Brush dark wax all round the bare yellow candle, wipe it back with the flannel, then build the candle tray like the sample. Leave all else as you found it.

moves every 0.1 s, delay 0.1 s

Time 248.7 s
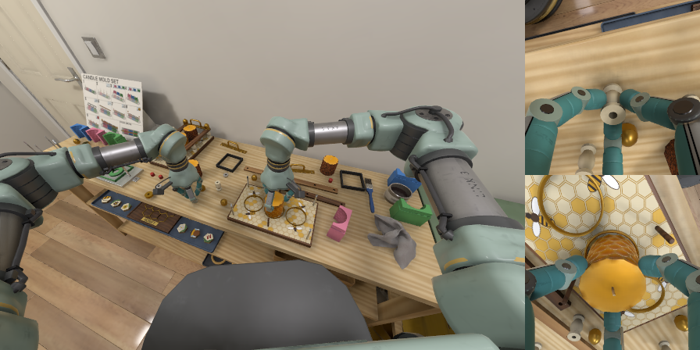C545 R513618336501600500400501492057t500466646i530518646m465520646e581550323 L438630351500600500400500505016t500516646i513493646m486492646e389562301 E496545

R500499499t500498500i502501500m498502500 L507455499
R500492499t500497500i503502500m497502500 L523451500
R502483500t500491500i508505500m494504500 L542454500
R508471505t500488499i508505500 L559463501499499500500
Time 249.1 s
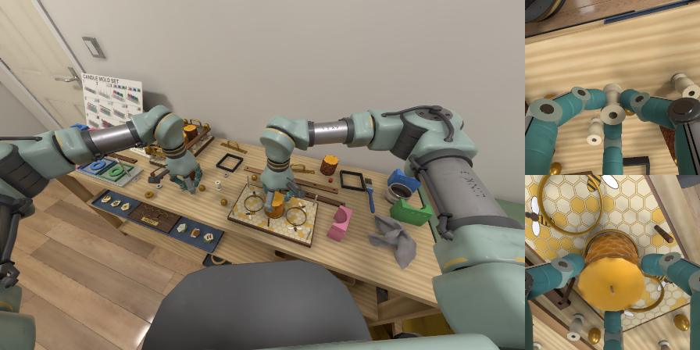C545 R513617336501600500400501492064t500462647i533520646m462522646e581550323 L442616351500600501400500505016t500516646i513493646m486492646e390555302 E496545

R518466513t500492500m498501500 L571471501
R533472527t500497500i503501500 L577476501500498500500
R546484539 L579479501500498500500i484507492
R556493548t500501500i501500500 L578479502
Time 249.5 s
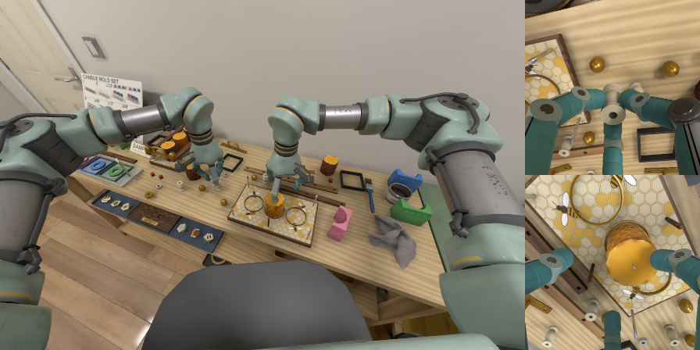C545 R519608342501600500400501491078t500452646i540523646m459524646e585543321 L465607351500600500400500504016t500516646i513493646m486492646e404549311 E496545

R560497551500499500500 L578479502500498500500
R561498552 L578479501
R561498552 L578480501
R560498552 L577481500501498500500
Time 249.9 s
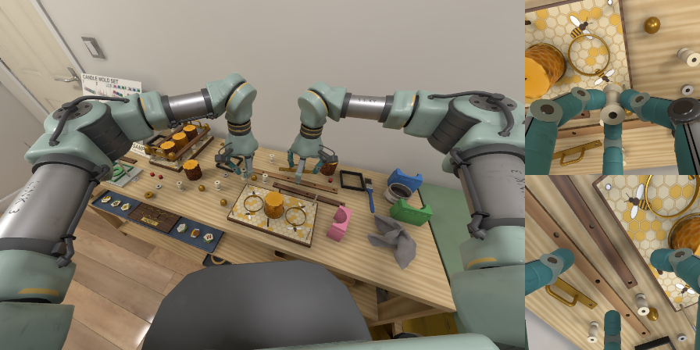C545 R539607359500600500400500491078t500453646i540523646m459524646e594542317 L491600352500600500400500502016t500516646i513492646m486493646e425545319 E496545

R560498552 L574486500
R560498552 L561503500
R558499550 L544519500500499499500
R553499545501499499500 L524528500
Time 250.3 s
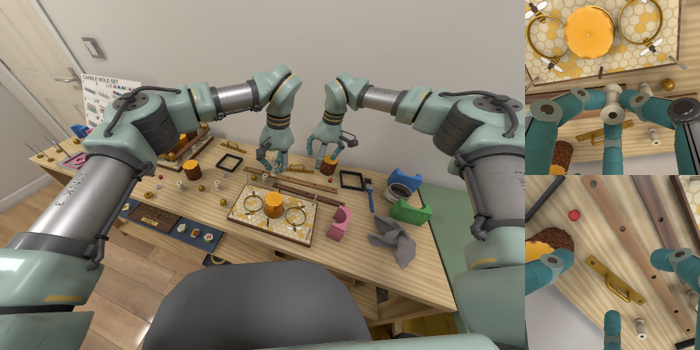C545 R561607379500600499400500491078t500453646i540523646m459524646e595543317 L515599352499600500400499500016t500516646i513492646m486493646e452543321 E496545

R544500539 L510526499
R529505526 L502516499
R515510513
R505510503 L499501498
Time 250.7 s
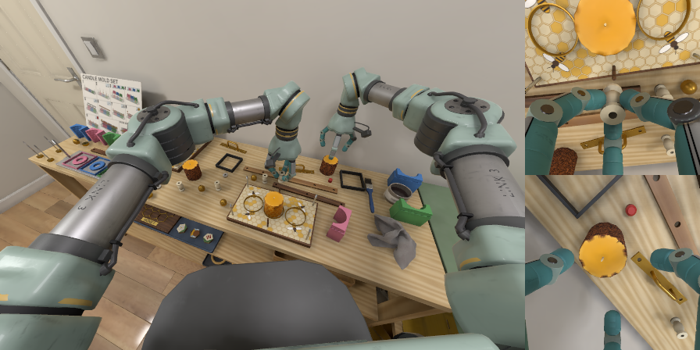C545 R574609389500600500401500490078t500453646i540523646m459524646e589545319 L518606352500600500400500499016t500516646i513492646m486493646e455548320 E496545

hold
hold
R499499498500500500500
hold
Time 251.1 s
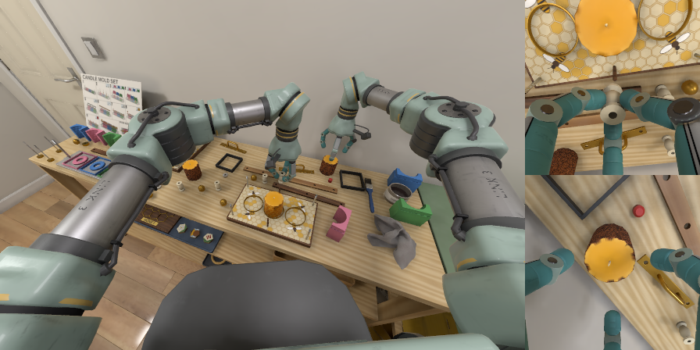C545 R574611390500600500401500490078t500453646i540523646m459524646e588546320 L518606352500600500400500500016t500516646i513492646m486493646e455548321 E496545

hold
hold
hold
hold
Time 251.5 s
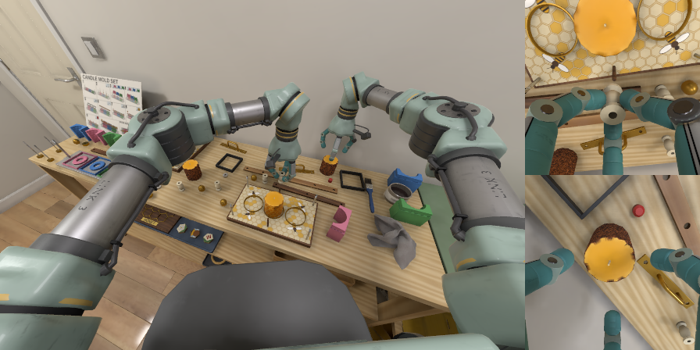C545 R574611390500600500401500490078t500453646i540523646m459524646e588547320 L518606352500600500400500500016t500516646i513492646m486493646e455548321 E496545

R498498497 L498499498
hold
hold
R499498497
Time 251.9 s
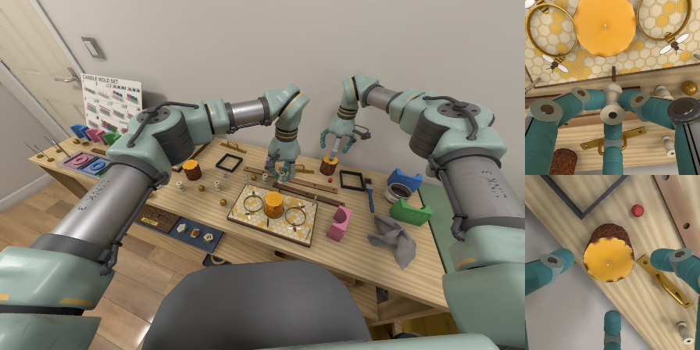C545 R574611390500600500401500490078t500453646i540523646m459524646e588546320 L518606352500600500400500500016t500516646i513492646m486493646e455548321 E496545

hold
Li485508491m517508491
hold
R499502498 L499501499
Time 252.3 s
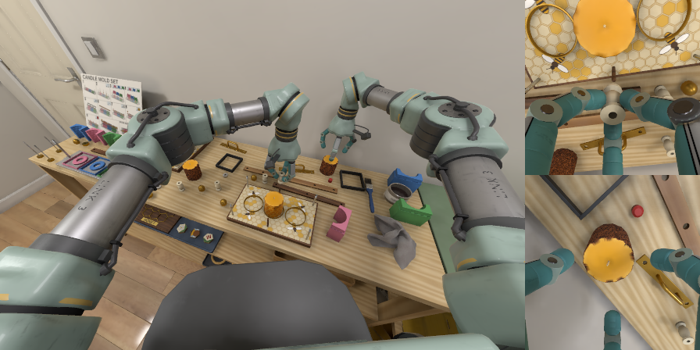C545 R574611389500600500401500490078t500453646i540523646m459524646e589546320 L518606352500600500400500500016t500516646i513493646m486492646e455548321 E496545

R500508499 L499507499
R501516499 L498514499
R502524499 L498519499
R501526499 L498519499
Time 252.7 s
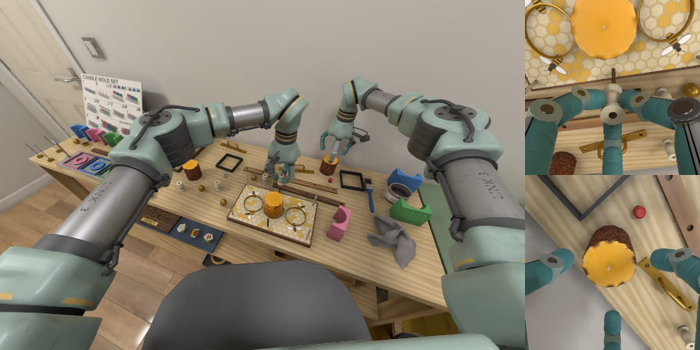C545 R574614390500600500401500490078t500453646i540523646m459524646e588548320 L518609352500600500400500500016t500516646i513493646m486492646e455550321 E496545

R500523498 L499515499
R499516498 L499511498501500500500
L499507498
L499504498
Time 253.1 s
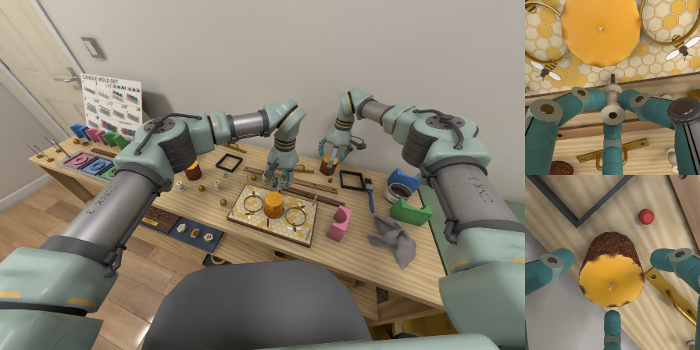C545 R575622390500600500401500490078t500453646i540523646m459524646e588553320 L518615352500600500400500500016t500516646i513493646m486492646e454554321 E496545

R499499498
hold
L499500499
hold
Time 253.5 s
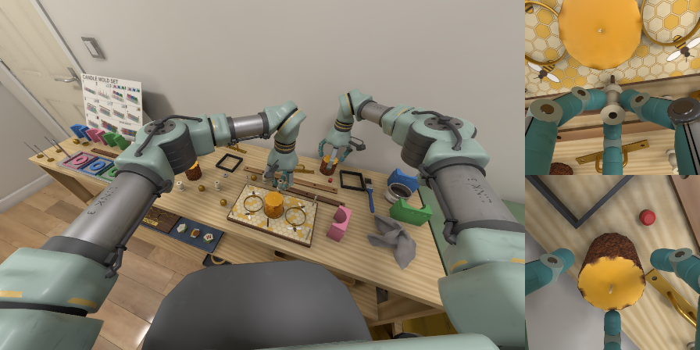C545 R575623390500600500401500490078t500453646i540523646m459524646e588554321 L518616352500600500400500500016t500516646i513493646m486492646e454555321 E496545

hold
L499505498
L499511498
L499520498
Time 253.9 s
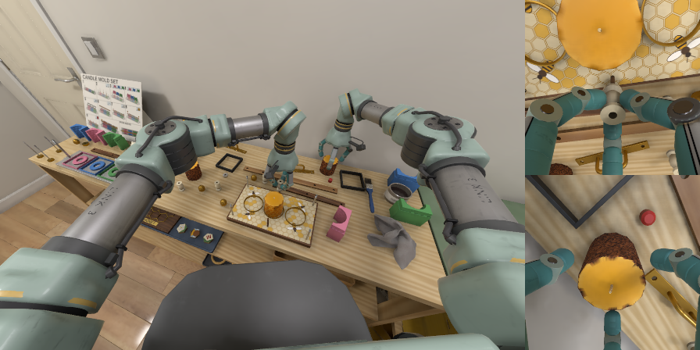C545 R575623390500600500401500490078t500453646i540523646m459524646e588554321 L518617352500600500400500500016t500516646i513493646m486492646e454555321 E496545

L499524499
L499523499
L499518499
L499510499
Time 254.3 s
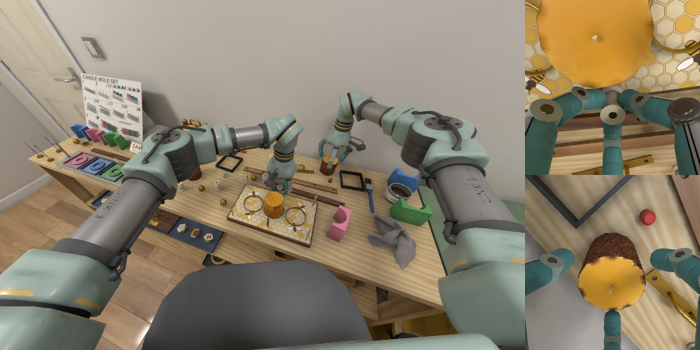C545 R575623390500600500401500490078t500453646i540523646m459524646e588554320 L518625352500600500400500500016t500516646i513493646m486492646e455560321 E496545

Lt500488494i484507491m516509491
hold
hold
Rt500504500i496498500m504498500
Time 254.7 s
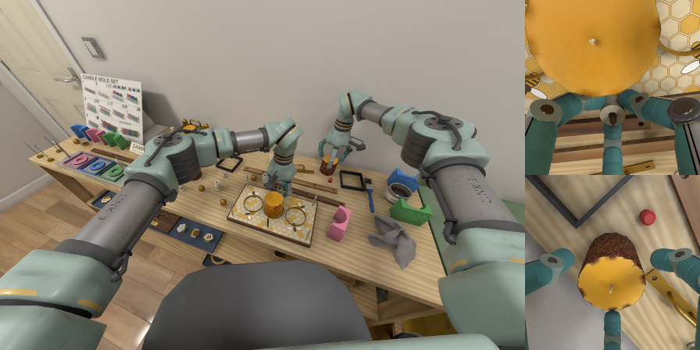C545 R575622390500600500401500490078t500453646i540523646m459524646e588554321 L518627353500600500400500500016t500516646i513492646m486492646e455562321 E496545

Rt500505500i496497500
Rt500505500i496497500m504498500
Rt500505500i496497500m504498500
Rt500505500i496498500m504497500
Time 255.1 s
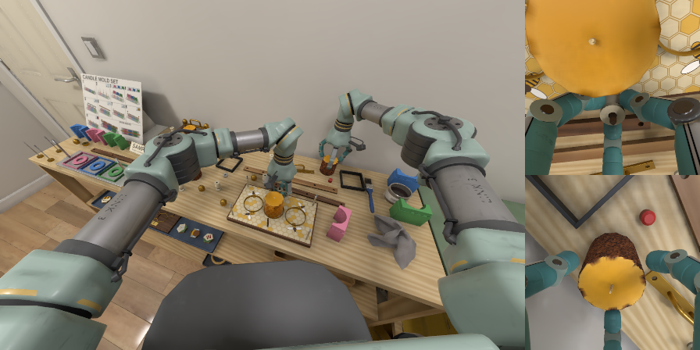C545 R575623390500600500401500490069t500458647i536521647m463522646e588554321 L518627353500600500400500500016t500516646i513492646m486492646e455562321 E496545

Rt500505500i496498500m504498500
Rt500505500i496498500m504498500
Rt500501500i496498500m504498500
Rt500499500i499500500m499500500
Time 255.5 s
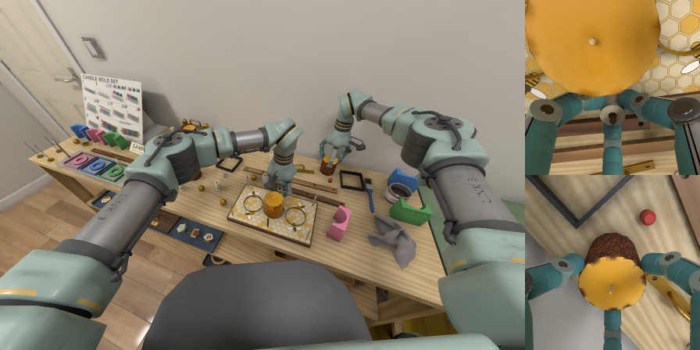C545 R575623390500600500401500490060t500463647i532519647m466520647e588554321 L518627353500600500400500500016t500516646i513492646m486492646e455562321 E496545

Rt500507498i492496498m507495498
Rt500514496i485491495m516491495
Rt500519495i479488492m522488493
Rt500517495m521488493
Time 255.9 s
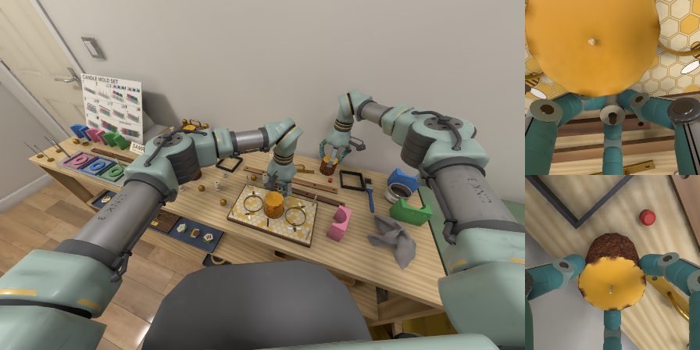C545 R575623390500600500401500490057t500464646i531518646m467519646e588554320 L518627353500600500400500500016t500516646i513492646m486492646e455562321 E496545

hold
hold
Ri480488492 Lt500494497i492504496m509504496
Lt500501500i499500500m501500500
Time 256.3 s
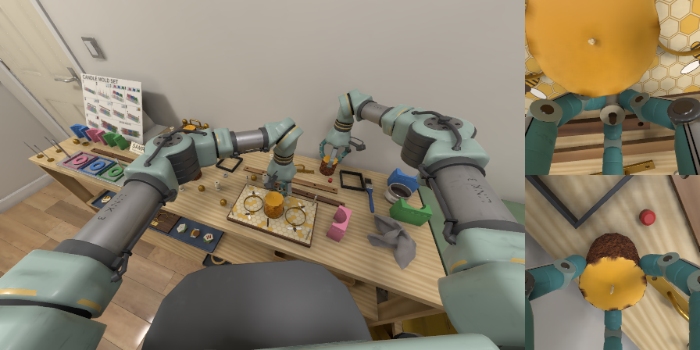C545 R575623390500600500401500490056t500465646i531518646m467519646e588554320 L518627353500600500400500500016t500516646i513492646m486492646e455562321 E496545

Lt500502500i501499500m499499500
Lt500502500i502499500m498499500
Lt500503500i503498500m497498500
Lt500504500i505497500m495497500
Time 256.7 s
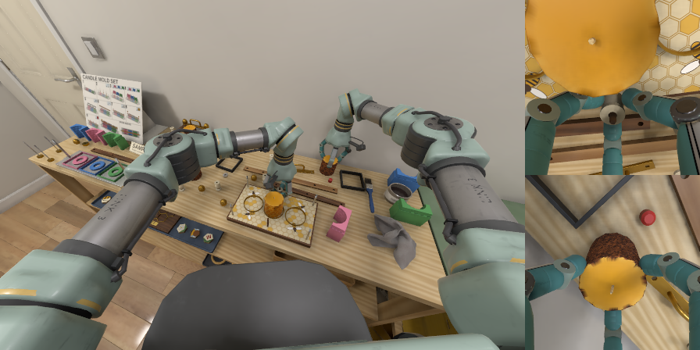C545 R575623390500600500401500490056t500465646i531518646m467519646e588554320 L518627353500600500400500500021t500519646i515491647m484491647e455562321 E496545

hold
hold
Lt500501501
hold
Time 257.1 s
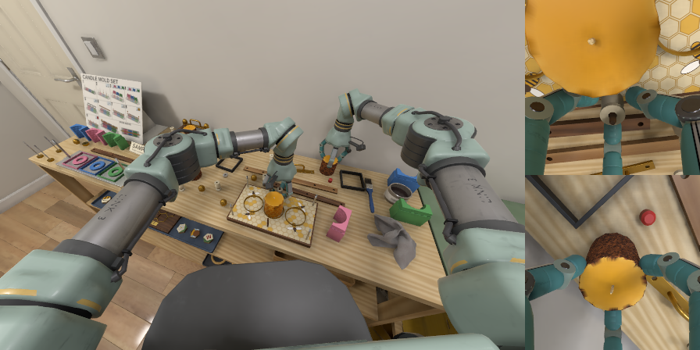C545 R575623390500600500401500490056t500465646i531518646m467519646e588554320 L518627353500600500400500500030t500522646i520488647m480488647e455562321 E496545

R499493497
R499484497
R497470497 L499494498
R494454495 L499485498
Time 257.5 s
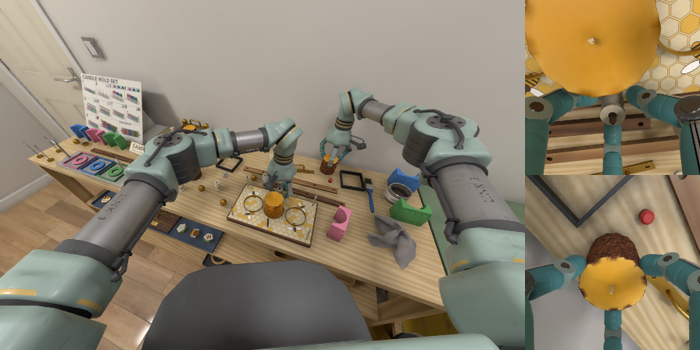C545 R575620390500600500401500490056t500465646i531518646m467519646e588553320 L518627352500600500400500500031t500523647i520488647m479488647e455562321 E496545

R481449487500498500500 L498472498
R462454475500496500500 L497457499
R444466464500494500500 L486450500500502500500
R433477458500493500500 L469450502500505500500
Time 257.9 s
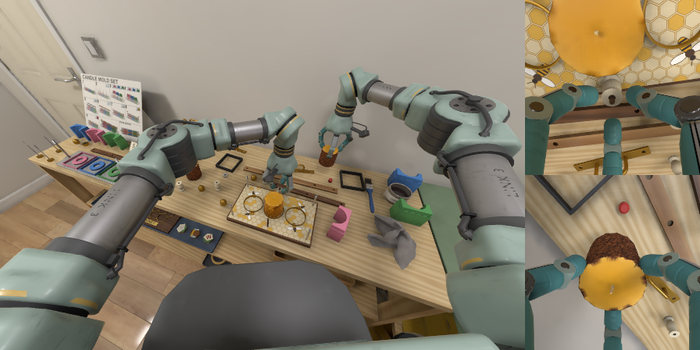C545 R564605384500600500401500486056t500465646i531518646m467519646e591541318 L517615353500600501400500500031t500523647i520488647m479488647e453554321 E496545

R428483455500493500500 L449461504500509500500
R425486455500493500500 L432476507500512500500
R424487454499493500500 L422489508499514500500
R425487454499492500500 L418496508499514500500
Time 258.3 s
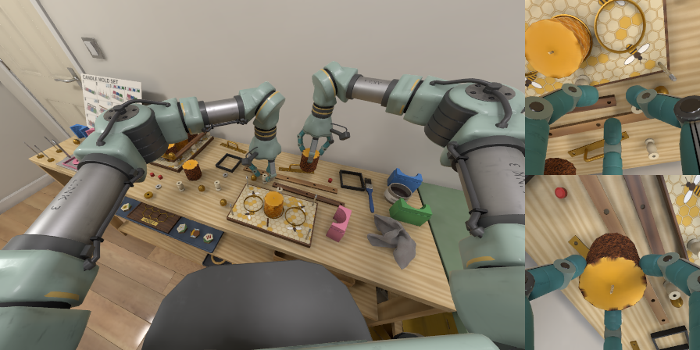C545 R544600372501600501402501479056t500465646i531518646m467519646e590538318 L501606355500600501401500510031t500523647i520488647m479488647e441547321 E496545

R426487454499492501500 L417498508500515500500
R426487454500492501500 L417499508500515500500
R426488454500493501500 L417498508500515500500
R426489454500493500500 L416499508500514501500
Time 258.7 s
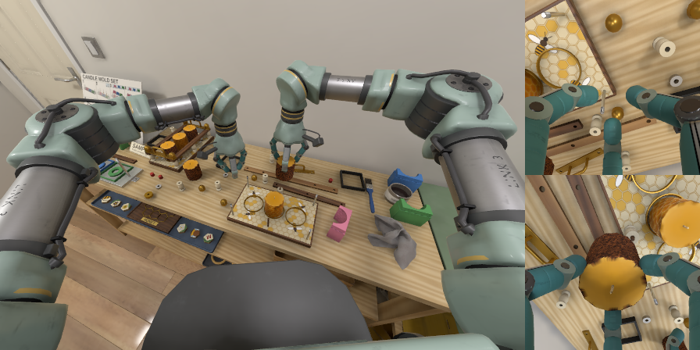C545 R519597358500600500404500470056t500465646i531518646m467519646e581535321 L474605358500600500404500527031t500523647i520488647m479488647e420545317 E496545

R434499459500493500500 L416499508500514500500
R447516466500494500500 L417499508500515500500
R464528477 L418500508500515500500
R481530487 L420503509500515501500
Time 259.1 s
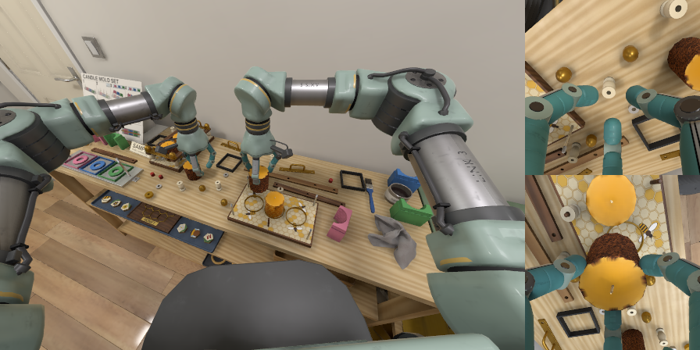C545 R498598345501600500407501464056t500465646i531518646m467519646e567535324 L447605362501600500409501542031t500523647i520488647m479488647e402544309 E496545

R493523494 L431513507500513501500
L448526505500510501500
L467534502
L483533501
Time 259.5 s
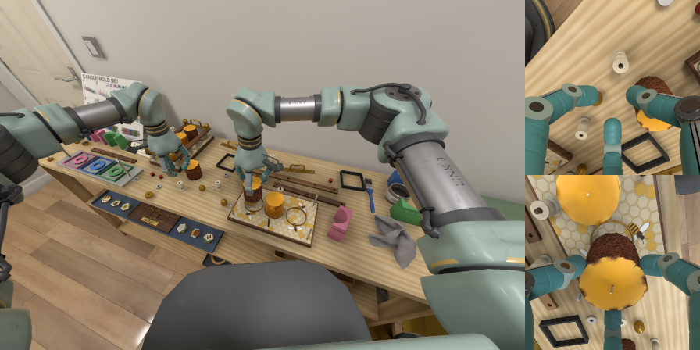C545 R495606343501600500407501463056t500465646i531518646m467519646e563541326 L423613365500600500417501555031t500523647i520488647m479488647e391547302 E496545

L493523500
L499512499501501500500
hold
hold
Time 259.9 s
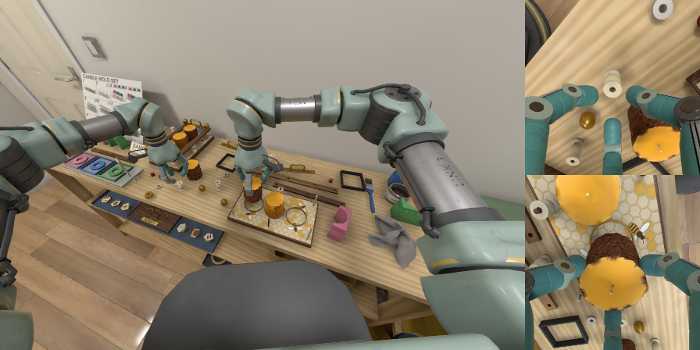C545 R495606343500600500407501463056t500465646i531518646m467519646e563541326 L421619366500600500417500556031t500523647i520488647m479488647e391551302 E496545

hold
hold
hold
hold
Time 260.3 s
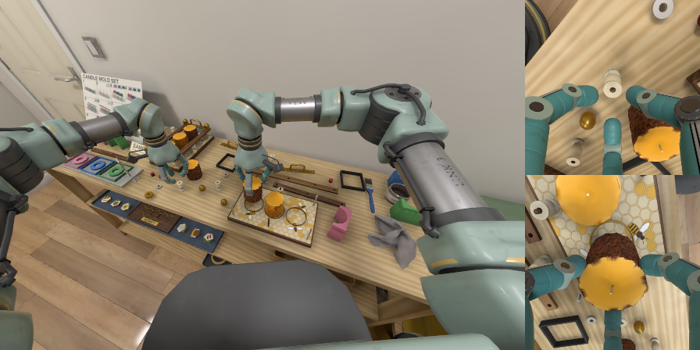C545 R495606343500600500407501463056t500465646i531518646m467519646e563541326 L421619366500600500417500556031t500523647i520488647m479488647e390551302 E496545

R503499500 L503498499
L504498499
hold
hold
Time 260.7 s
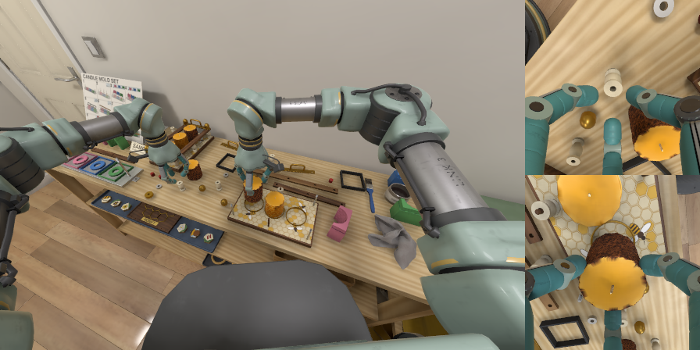C545 R495606344500600500407501463056t500465646i531518646m467519646e563541326 L422619366500600500417500556031t500523647i520488647m479488647e391551302 E496545

hold
R501505499 L501505499
R501513499 L500512499
R501521499 L500521499
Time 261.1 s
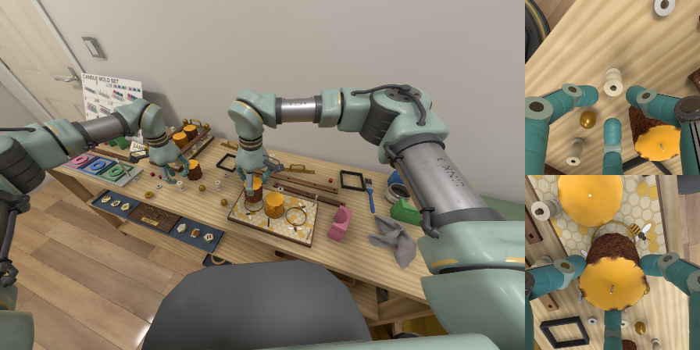C545 R495607344500600500407501463056t500465646i531518646m467519646e563541326 L422620366500600500417500556031t500523647i520488647m479488647e391551302 E496545

R501525498 L500526499
R501522498 L501525499500500501500
R501517498 L501520499
R501511499500499501500 L501511499
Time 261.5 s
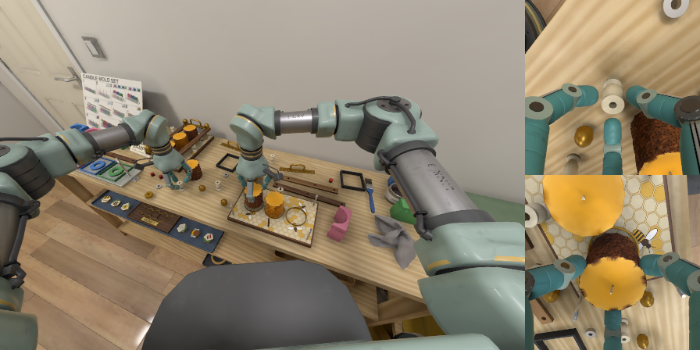C545 R495616344501600500407501463056t500465646i531518646m467519646e563547326 L422629366500600500417500556031t500523647i520488647m479488647e391557303 E496545

R501508499
hold
L501499499
hold
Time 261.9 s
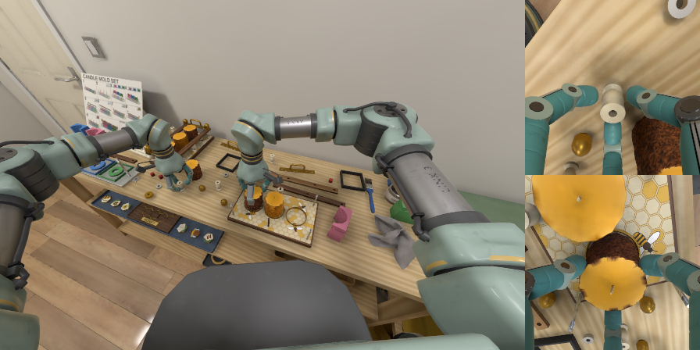C545 R495618344500600500407500462056t500465646i531518646m467519646e563549327 L422631366500600500417500556031t500523647i520488647m479488647e392558303 E496545

hold
Lt500494500i496503500m505503500
hold
Lt500494500i496503500m505503500
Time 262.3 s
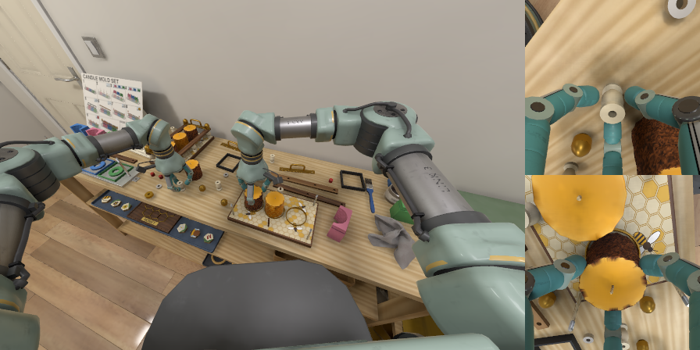C545 R495618344500600500407500462056t500465646i531518646m467519646e563549327 L422631366500600500417500556023t500519647i518490647m483490647e392558303 E496545

Lt500494500i495503500m505503500
Lt500494500i495502500m505503500
Lt500497498i496502498m504502498
Lt500493496i490506494m510506494
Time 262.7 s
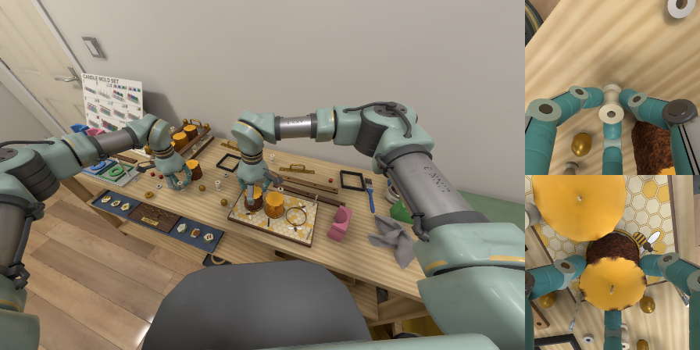C545 R495618344500600500407500462056t500465646i531518646m467519646e563549327 L422631366500600500417500556018t500515648i516491648m485491648e392558303 E496545

Lt500488493i484509490m516509490
Lt500487493i484509490m517510490
Lm516509490
Li485509491
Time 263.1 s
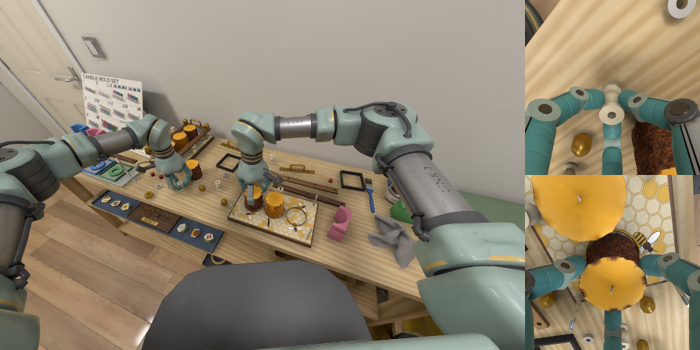C545 R495618344500600500407500462056t500465646i531518646m467519646e563549327 L422631366500600500417500556016t500515646i514491646m486492646e392558303 E496545

hold
Lm515510491
hold
Rt500512497i484491495m516490495 L501497498
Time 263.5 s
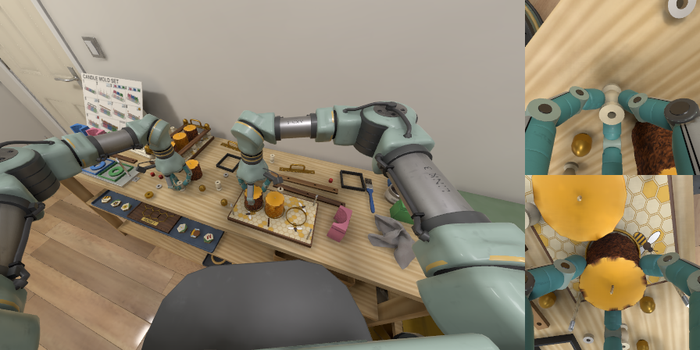C545 R495618344500600500407500462056t500465646i531518646m467519646e563549327 L422631366500600500417500556016t500515646i514492646m486492646e392558303 E496545

Rt500504499i495497499m505496499 L501491498
Rt500499500i501500500m499500500 L501483499
Rt500498500i502501500m498501500 L501478499
Rt500497500i503501500m498502500 L501478499
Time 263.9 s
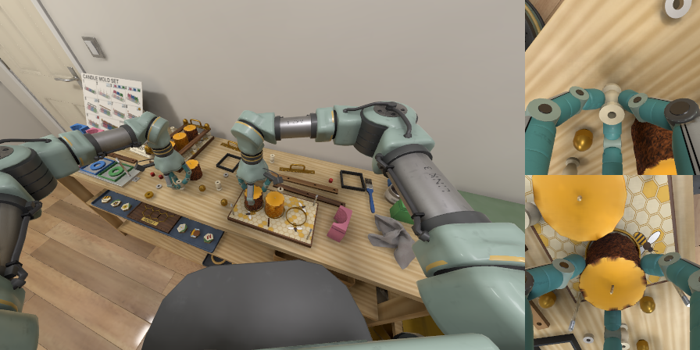C545 R495618344500600500407500462060t500463646i532519646m466520646e563549327 L422628366500600500417500556016t500515646i514492646m486492646e391557303 E496545

R501494498t500496500i503502500m497502500 L501484499
R501487498t500495500i504502500m497502500 L501490499
R501477499m498500500
R501472499
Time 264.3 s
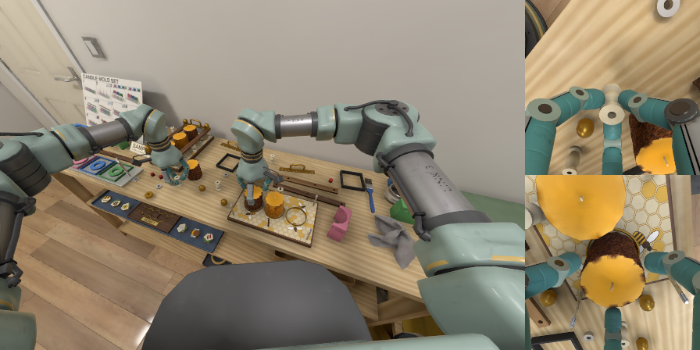C545 R495616344500600500407500462068t500459646i536521646m463522646e563548327 L422623366500600500417500556016t500515646i514492646m486492646e391554303 E496545

R501473499
R501478499
R501486499 Li486510491
hold
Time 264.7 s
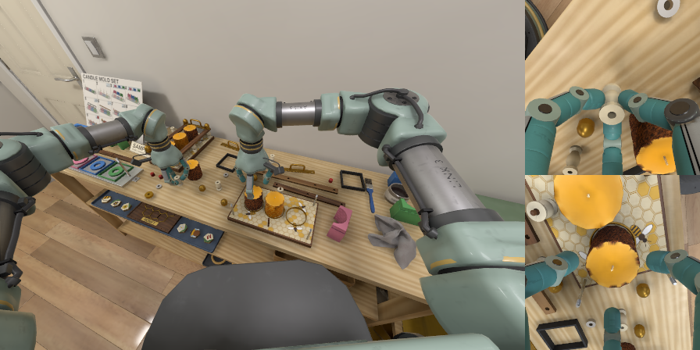C545 R495608344500600500407500462069t500458646i537521646m462521646e563543326 L422623366500600500417500556016t500515646i514492646m486492646e391553303 E496545

hold
hold
hold
R502490500501501500500t500508500i493496500m507496500
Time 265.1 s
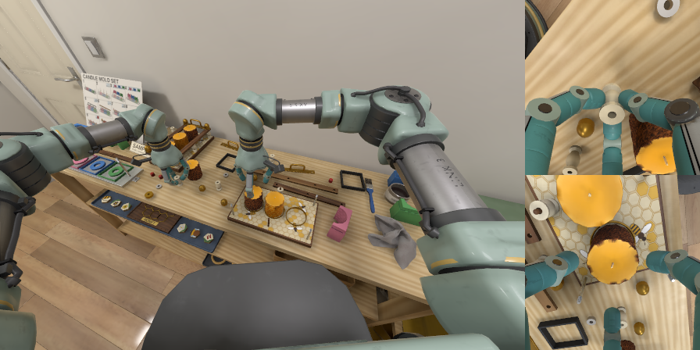C545 R495607344500600500407500462070t500458646i537521646m462521646e563542326 L422623366500600500417500556016t500515646i515492646m486492646e391553303 E496545

R504484505500502500500t500512500i490494500m510494500
R509488521500507500500t500512500i490494500m510494500
R515498540500512500500t500511500i490494500m510494500
R521510558500517500500t500501500i499499500m502499500
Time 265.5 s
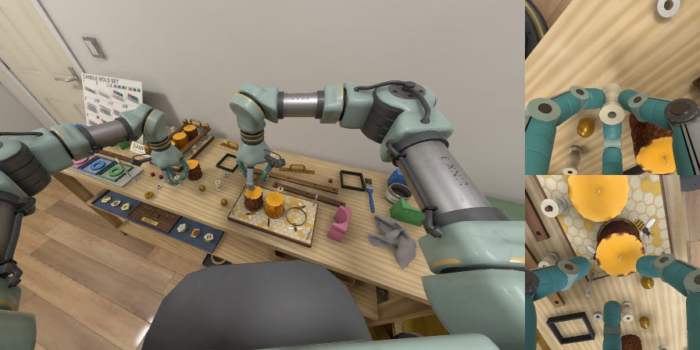C545 R497604350500600500405500468044t500471646i526515646m473515646e564540326 L422623366500600500417500556016t500515646i515492646m486492646e391553303 E496545

R524517568500519500500t500505499i493496498m507497498
R523525563500518500500t500503500i497498500m503499500
R519530550501515500500
R513531531t500502501i498499501m502499501
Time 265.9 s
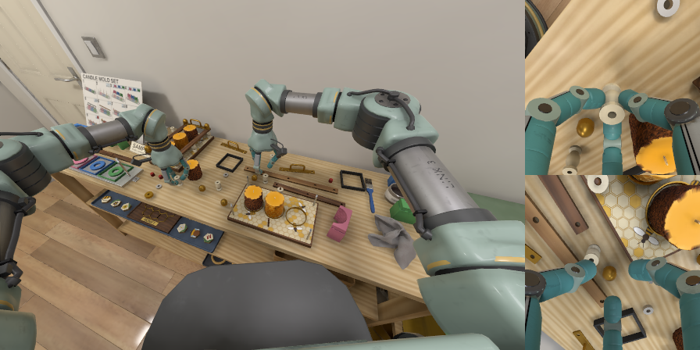C545 R504612370500600499401500488035t500475646i522512646m477513646e560546326 L422623366500600500417500556016t500515646i515492646m486492646e391553302 E496545

R507527515501505500500t500504499i495497498m505497498
R504517504t500511496i487492494m513492494
Rt500499500i500500501m500499500 Li485509492m514510492
hold
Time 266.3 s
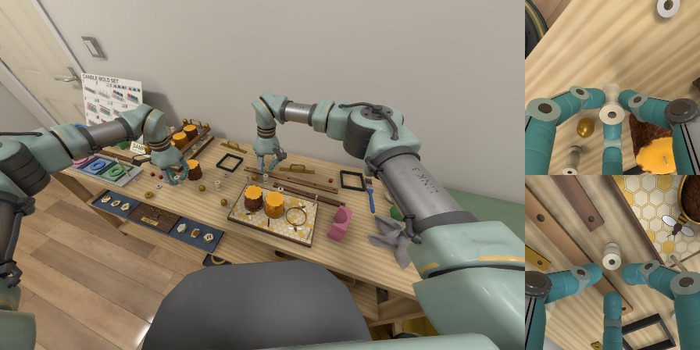C545 R506619374500600500400500493018t500482644i514508644m485508643e558551327 L422623366500600500417500556016t500515646i515492646m486492646e391553302 E496545

Rt500494502
Ri503502501m498502502
R501499499
hold
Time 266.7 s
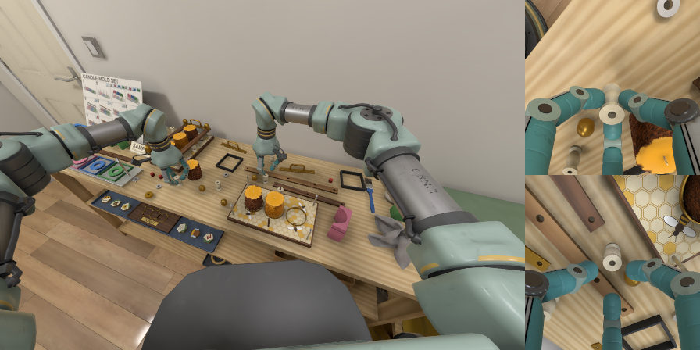C545 R506619374500600500400500493031t500476646i520511647m480512646e558551327 L422623366500600500417500556016t500515646i515492646m486492646e391553303 E496545

hold
R501505498
R501512498
R501521498
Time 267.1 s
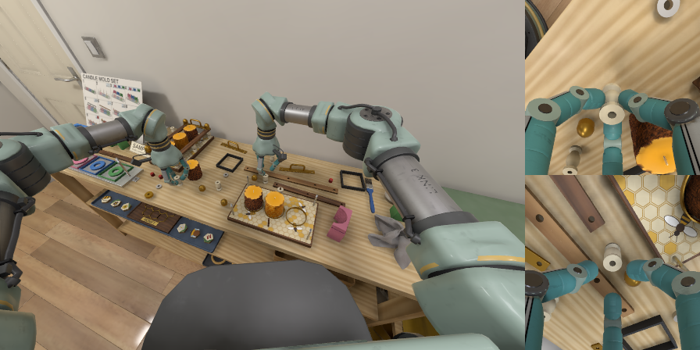C545 R506620375500600500400500493031t500476646i520512647m480512647e558551327 L422623366500600500417500556016t500515646i515492646m486492646e391553303 E496545

R501526499
R501525499
R501521498
R501512498
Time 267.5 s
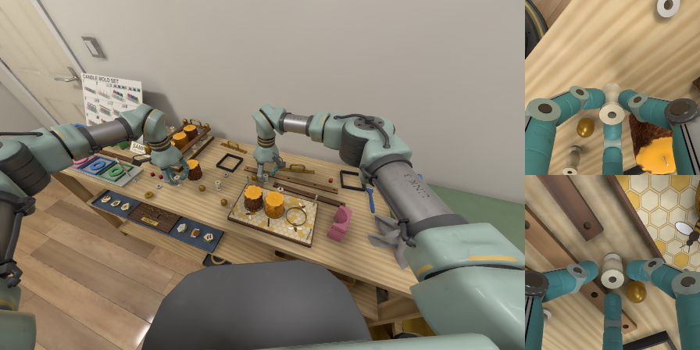C545 R506628375500600500400500493031t500476646i520512647m480512647e558557327 L422623366500600500417500556016t500515646i515492646m486492646e391553303 E496545

hold
hold
hold
Rt500504501i496498500m504497500
